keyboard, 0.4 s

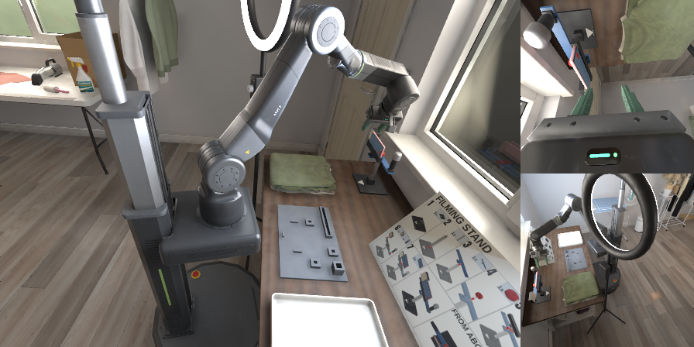R 474 416 919, 3 82 57, -100 1 5, 53. Base. Camera 743, 4 59 81, 100 -6 0

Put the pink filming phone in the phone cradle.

esc
